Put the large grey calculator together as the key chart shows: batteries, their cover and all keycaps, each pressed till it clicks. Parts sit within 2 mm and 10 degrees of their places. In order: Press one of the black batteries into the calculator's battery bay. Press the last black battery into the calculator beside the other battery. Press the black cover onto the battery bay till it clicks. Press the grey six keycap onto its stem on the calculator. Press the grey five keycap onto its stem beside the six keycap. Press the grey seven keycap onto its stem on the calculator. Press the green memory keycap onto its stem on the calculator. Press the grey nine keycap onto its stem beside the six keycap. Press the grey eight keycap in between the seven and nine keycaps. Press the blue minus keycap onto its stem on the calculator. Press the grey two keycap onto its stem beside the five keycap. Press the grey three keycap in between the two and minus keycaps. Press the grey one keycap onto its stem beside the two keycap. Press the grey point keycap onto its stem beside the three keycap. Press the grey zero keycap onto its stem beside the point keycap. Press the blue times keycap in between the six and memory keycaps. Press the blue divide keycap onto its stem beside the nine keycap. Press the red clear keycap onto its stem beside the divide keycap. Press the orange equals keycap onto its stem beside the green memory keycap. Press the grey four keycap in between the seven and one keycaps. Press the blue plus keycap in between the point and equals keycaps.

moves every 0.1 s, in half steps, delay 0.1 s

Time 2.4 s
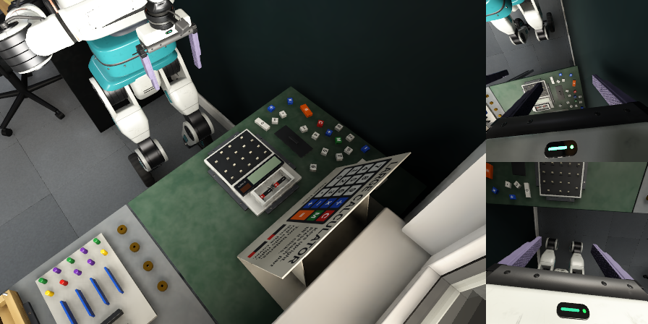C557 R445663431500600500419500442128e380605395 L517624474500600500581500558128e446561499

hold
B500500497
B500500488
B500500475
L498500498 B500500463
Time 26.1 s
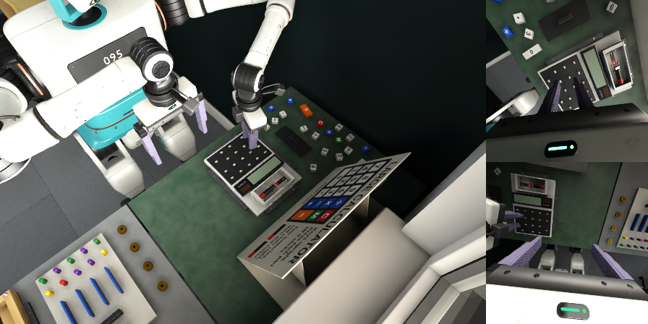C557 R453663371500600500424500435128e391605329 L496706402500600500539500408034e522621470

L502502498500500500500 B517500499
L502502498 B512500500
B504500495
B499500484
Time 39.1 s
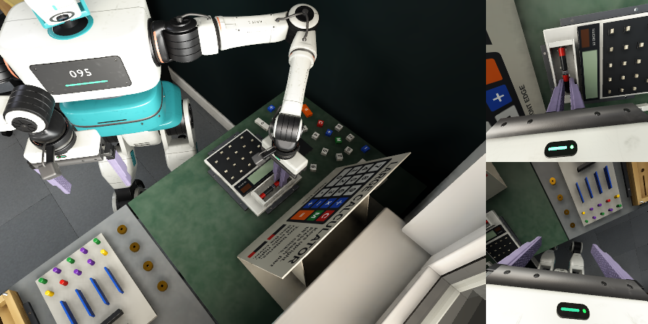C557 R407663344500600500401500488128e333605344 L519719373500600500435499576013e532635445

hold
hold
L502498500
L502494500
hold
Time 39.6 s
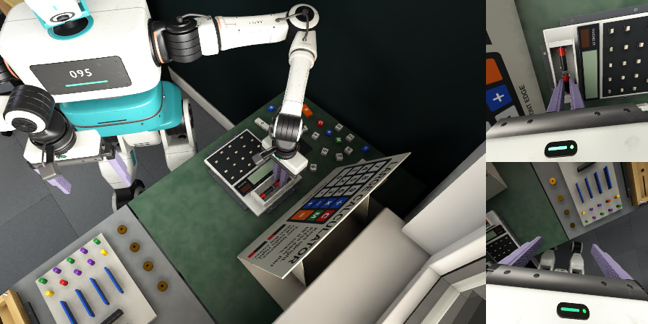C557 R407663344500600500401500488128e333605344 L519719373500600500435499576013e532635445

L500492498
hold
hold
hold
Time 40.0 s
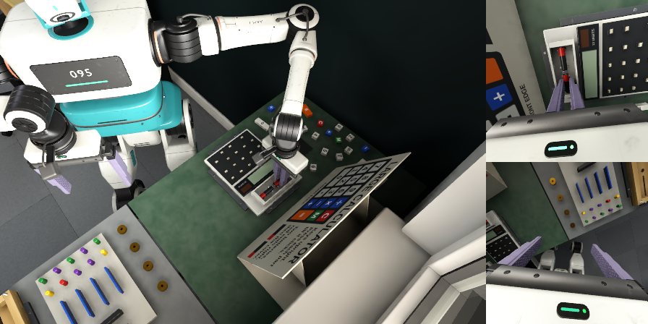C557 R407663344500600500401500488128e333605344 L519718373500600500435499576013e532635445

hold
L500500500
L500506500
L500510500
L500514500
L500510500
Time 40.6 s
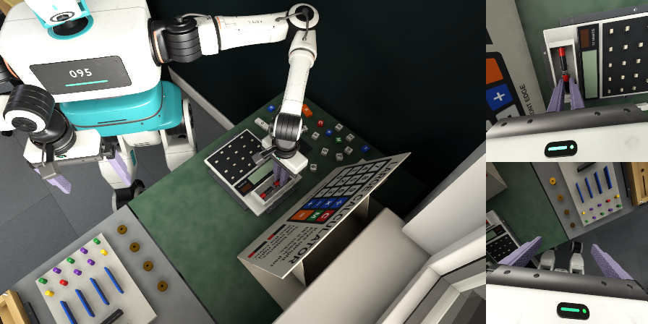C557 R407663344500600500401500488128e333605344 L519718373500600500435500576013e532635445

L500506500
L500504500
hold
hold
L500504500500500500510
L500504500500500500505
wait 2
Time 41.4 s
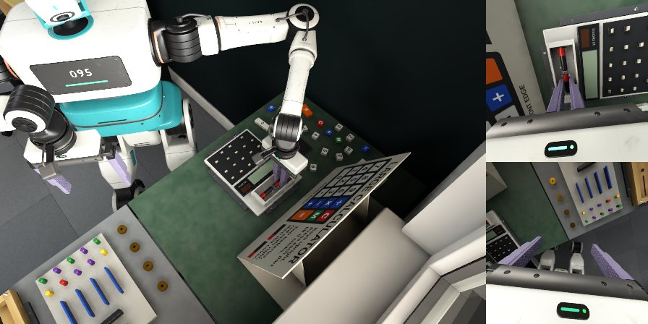C557 R407663344500600500401500488128e333605344 L519719373500600500435500576013e532635445

hold
hold
L500492500
L500478500
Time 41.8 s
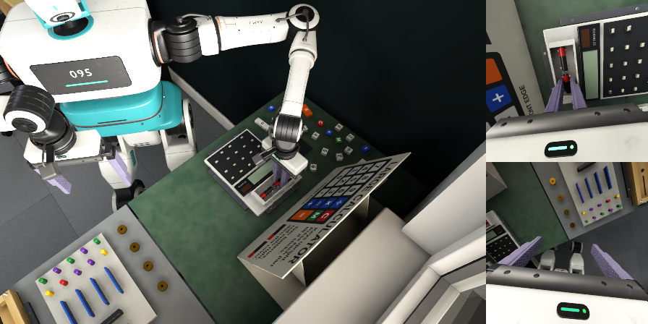C557 R407663344500600500401500488128e333605344 L519719373500600500435500576018e532635445

L498460500
L494448498e498506508
L481448485500500500517e503502488
L460458466
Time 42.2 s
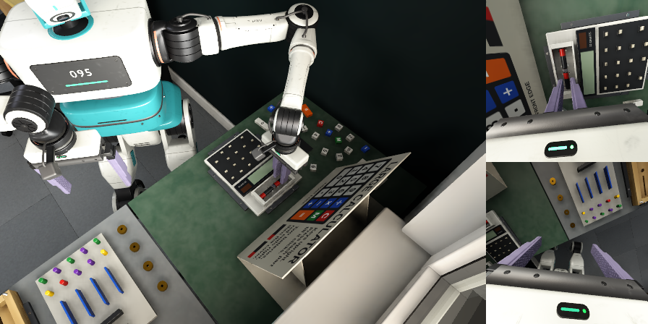C557 R407663344500600500401500488128e333605344 L518711372500600500435500576018e532635446

L435472446
L412488429
L398498421
L394500418e483464367
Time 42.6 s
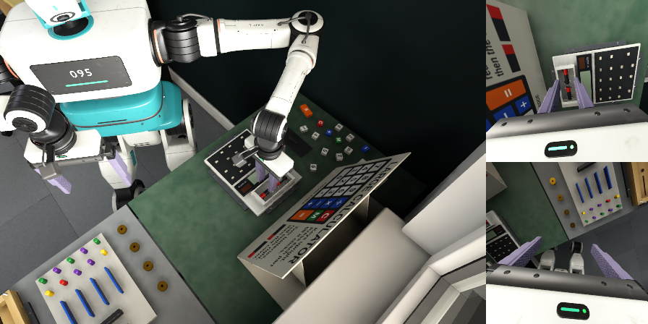C557 R407663344500600500401500488128e333605344 L504704361500600500435500576035e534631430

L394500416e471464368
L396498414e459472374
L394500416e444478377
L394502416
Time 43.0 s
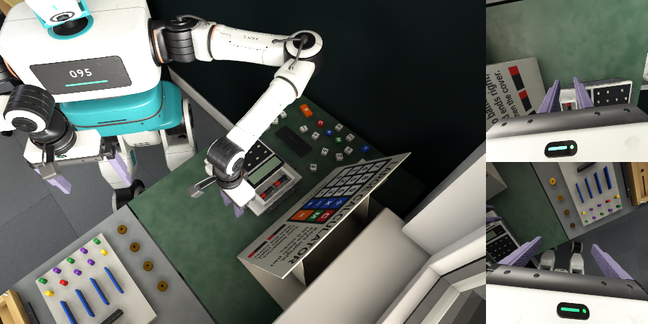C557 R407663344500600500401500488128e333604344 L481704343501600501435500576035e527624400

L394500414
L394500414
L398500417
L406502423
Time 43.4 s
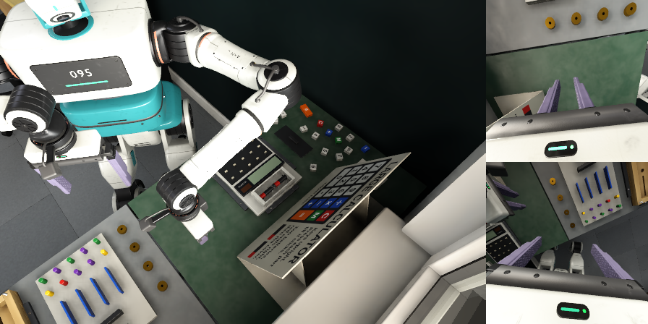C557 R407663344500600500401500488128e333605344 L458704325500600501435500576035e510622376

L425502438
L450504457
L475506475
L493506490
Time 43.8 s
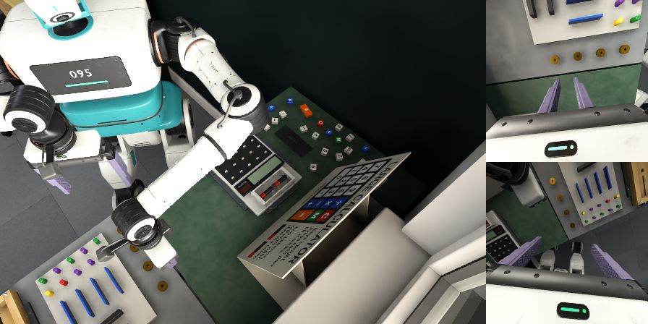C557 R407663344500600500401500488128e333605344 L441705312500600501435500576035e493624363

L500502496
hold
hold
hold
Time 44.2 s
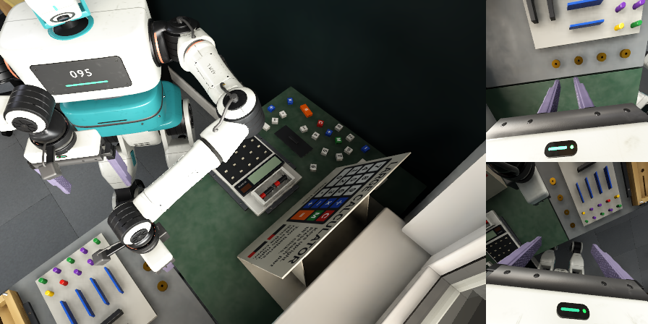C557 R407663344500600500401500488128e333605344 L439706310500600500435500576035e492624362

hold
B500500503
B500500509
B500500519
B500500529
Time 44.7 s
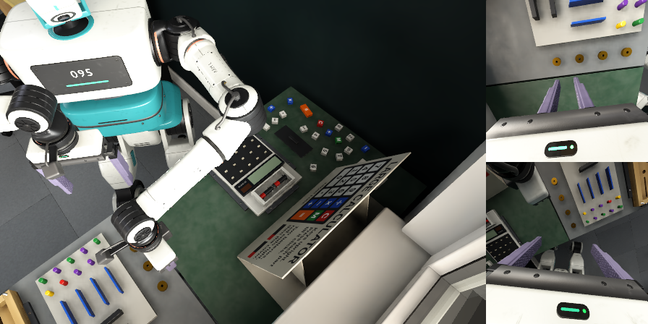C557 R410663344500600500401500485128e336605342 L443706312500600500432500574035e494624365

R502500500 L502500500 B500500539
B500500548
L502500502 B500500556
B500500562
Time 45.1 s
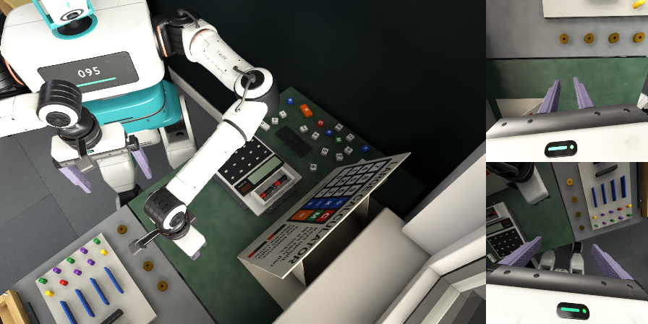C557 R421663346500600500404500474128e345605337 L458706318500600500424500565035e501624375

B500500567
L500500500 B500500572
R502500502 B500500576
B500500578
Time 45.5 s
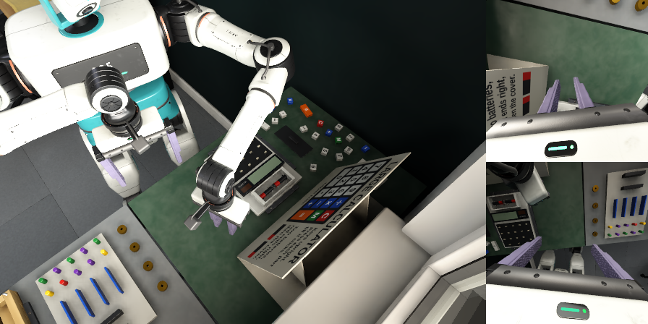C557 R442663356500600500413500451128e373605327 L485706337500600500411500545035e513624406

B500500578
B500500577
B500500575
B500500572
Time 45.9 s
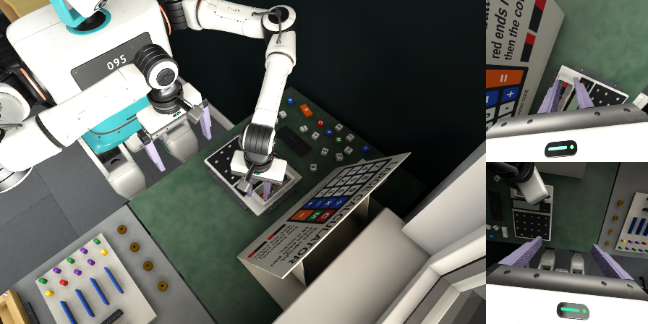C557 R458663368500600500425500434128e393605325 L503706359500600500403500525035e517624428

B500500568
B500500562
R500500498 B500500555
B500500547
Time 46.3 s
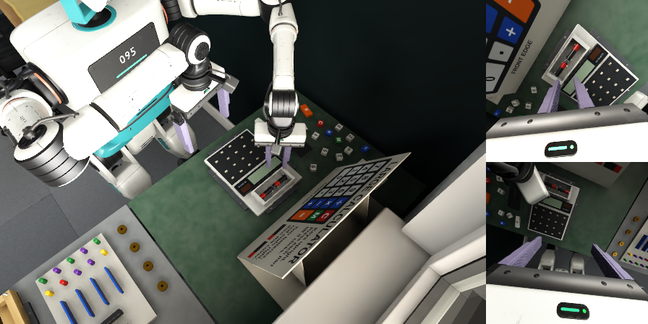C557 R471663382500600500440500420128e417605327 L517706382500600500400500505035e516624454

B500500538
L500500498 B500500528
R498500498 B500500519
B500500509
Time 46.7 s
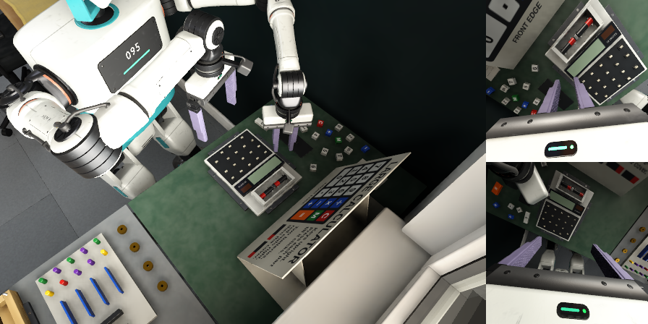C557 R476663390500600500449500414128e430605331 L522706395500600500400500494035e513624468

L498500498 B494500502
B480500500
B467500500
B463500500
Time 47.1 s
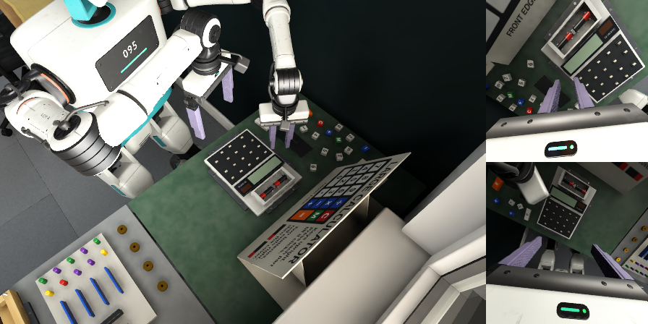C557 R470663394500600500450500414128e425605335 L515706400500600500400500493035e505624473

B470500500
B485500500
B498500494
B503500483
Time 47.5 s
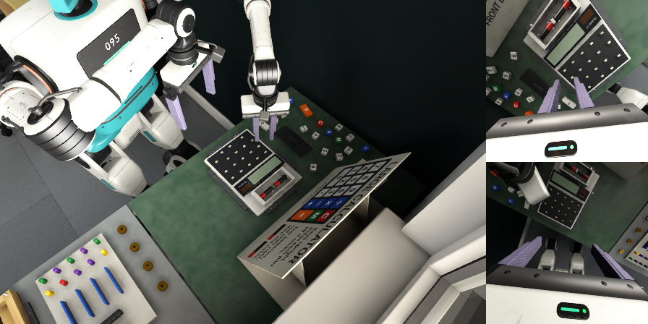C557 R462663399500600500449500414128e417605339 L507705404500600500400500493035e498624478

B502500470
B500500458
R498500500 L498500498 B500500447
R498500498 B500500439
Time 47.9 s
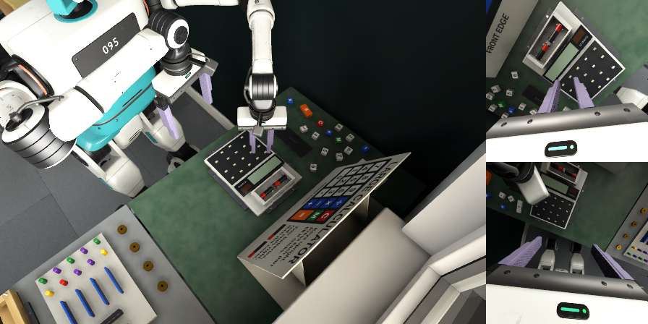C557 R457663390500600500441500419128e409605336 L503706391500600500400500504035e501624467

L500500498 B500500433
B499500428
B499500426
B500500427
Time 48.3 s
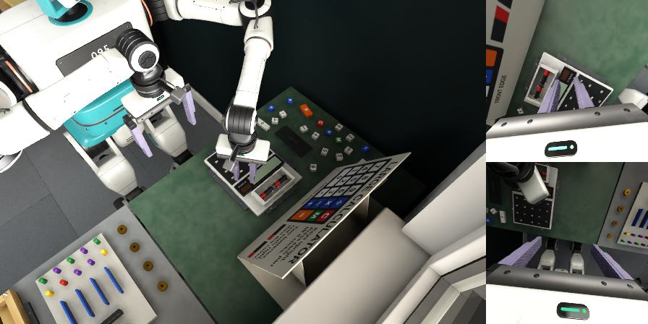C557 R444663375500600500425500434128e386605333 L489706366500600500403500525035e503624442

B500500430
B500500435
B500500443
B500500452
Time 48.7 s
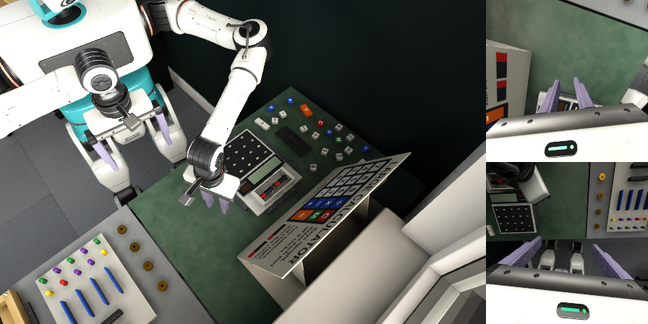C557 R427663362500600500412500453128e357605335 L469706343500600500411500546035e499624411

B500500463
B500500475
R502500500 L502500502 B500500488
hold
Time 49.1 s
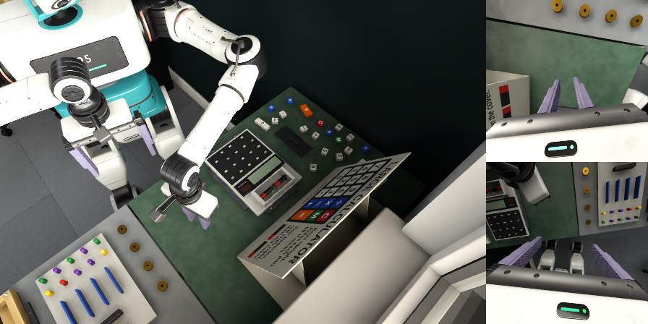C557 R420663359500600500408500460128e349605337 L460706336500600500416500554035e496624402

R502500502
hold
R500500500 L500500500
hold
hold
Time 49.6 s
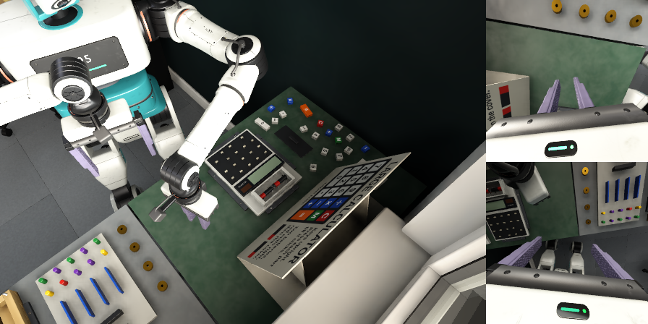C557 R420663359500600500408500460128e349605338 L460706337500600500416500554035e496624402

L511500513500494500500
L527500527502488498497
L547500551504478498500
L566500572506466498500
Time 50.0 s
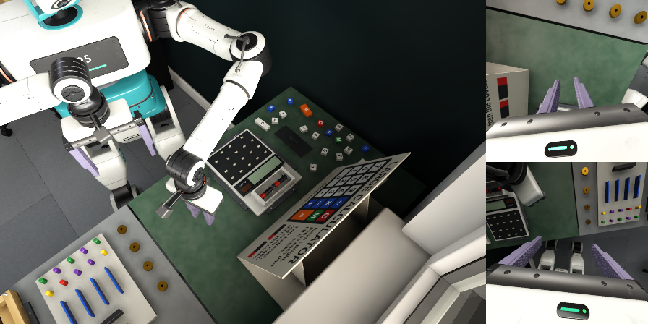C557 R420663359500600500408500460128e349605338 L466706343501600501411500545035e501623407

L582500586506460498500
L589500595508456498500
L591500597510456499500
L591500597510456499500e537498594
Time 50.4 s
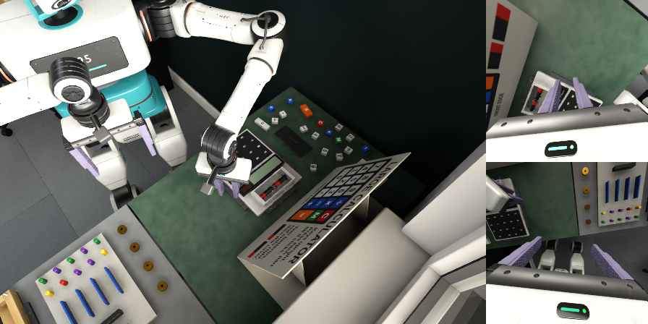C557 R420663359500600500408500460128e349605338 L483706360501600505402500518032e510623422

L591500595508456500500e531498600
L589500595508456500500
L591500597510456501500
L591502597510456501500
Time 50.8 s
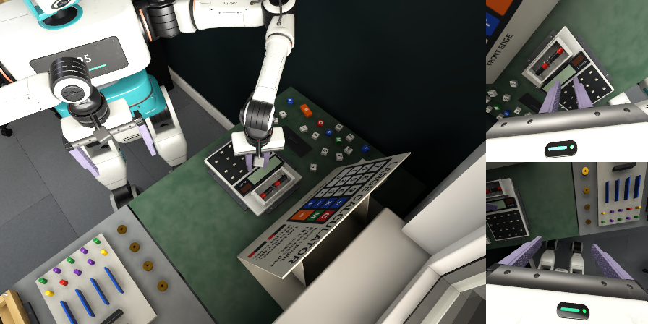C557 R420663359500600500408500460128e349605338 L503706381498599511401500484032e518624444

L591504595508456500500
L589508595508456502500
L585516589508458502500
L576524578508464502500
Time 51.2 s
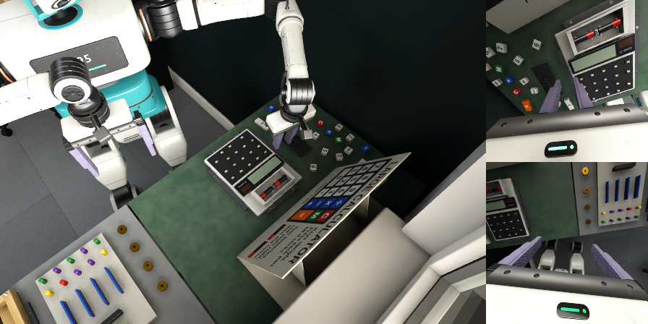C557 R420663359500600500408500460128e349605338 L523707402491599514413499452032e519628464

L553530557506474502500
L532530536502484500500
L515522515
L506514502502498498500
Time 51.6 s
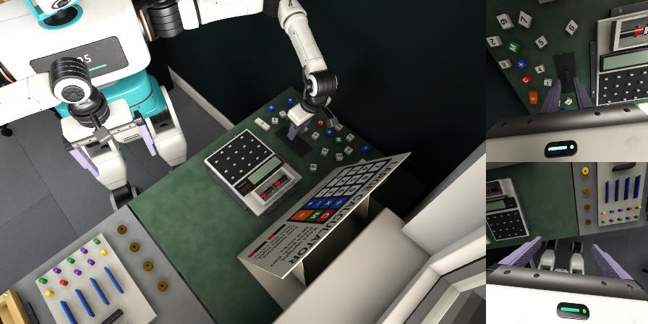C557 R420663359500600500408500460128e349605338 L534714414487598515422499437032e517631472

L502508498
hold
L498500500
hold
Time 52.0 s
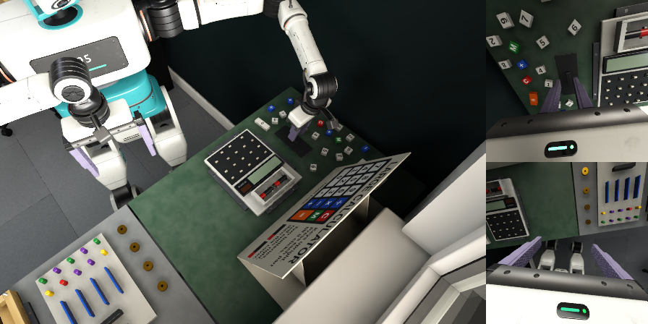C557 R420663359500600500408500460128e349605338 L534715413487598516423500437032e518631471

L500502500
L496514500
L492526500
L494528500
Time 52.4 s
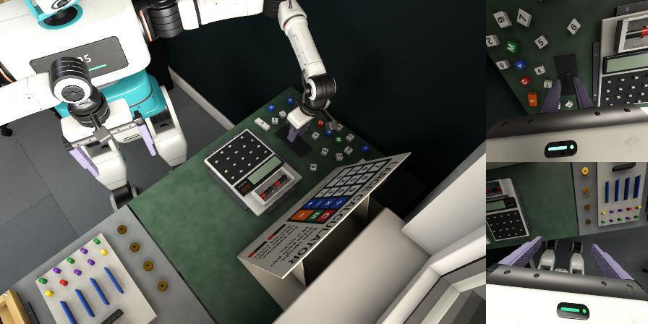C557 R420663359500600500408500460128e349605338 L533717413488598516423500437032e518631471

L498526500
L498518502
L500508500
hold
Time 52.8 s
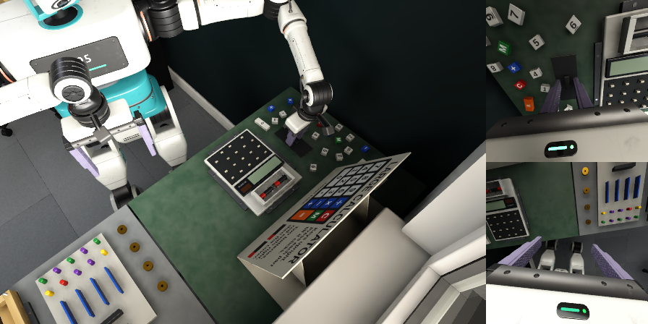C557 R420663359500600500408500460128e349605338 L533721413488598516423500437032e518632470

hold
L500500500498500500468
hold
L500500500500500500500
hold
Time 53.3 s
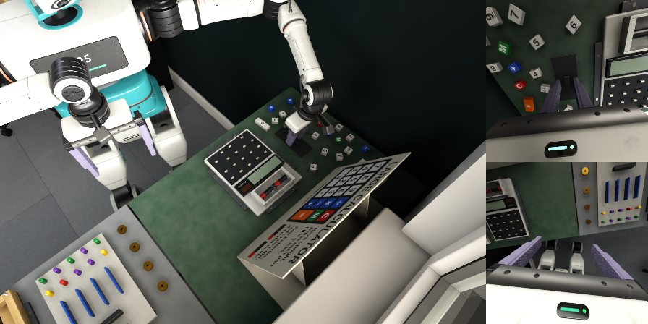C557 R420663359500600500408500460128e349605338 L533721413488598515423500437032e518632471

hold
hold
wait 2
L500486500
L498468498500502500500
